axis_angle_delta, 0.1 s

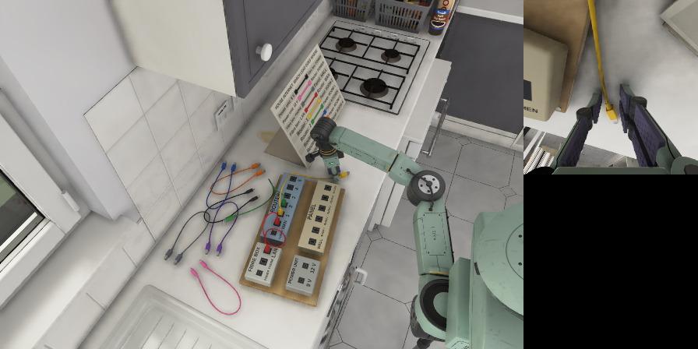R 593 -477 23, -22 -9 -97, 39 -92 0, 26. Base. Camera 494 448 1197, 24 -57 -79, -94 -32 -6

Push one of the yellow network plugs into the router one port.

position: 0.1 0.0 0.2; rotation: -0.26 0.52 -0.81 0.1; gripper: 2.8
base: 0.0 0.0 0.0
